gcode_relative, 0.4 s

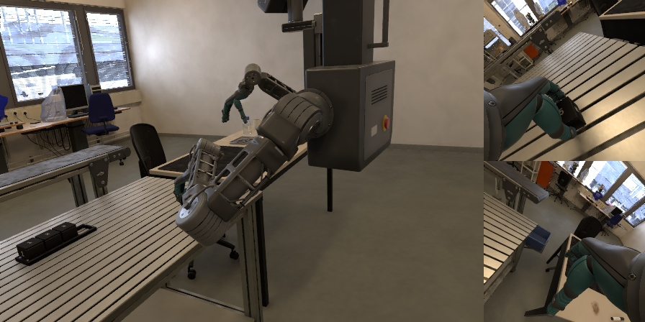R 595 -226 1109, 0 0 -100, 100 0 0, 96, tips 15 -12 123, 21 106 124, 4 106 125, -13 107 122. L 502 187 896, 0 0 -100, -99 -12 0, 53, tips 15 -12 125, 24 -81 126, 7 -80 126, -10 -40 66. Base. Camera -364 1005 1376, 58 -76 -28, -81 -59 -8

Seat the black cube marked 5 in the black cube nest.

T2 G91 G1 X0.1 Y0.4 Z-1.2 A0.0 B0.0 C0.0 S31.5
T2 M100 (thumb) 0.1 -11.9 -1.7
T2 M100 (index) -0.8 8.1 -0.8
T2 M100 (middle) -0.9 7.9 -1.5
T2 M100 (ring) 0.0 0.0 -1.1
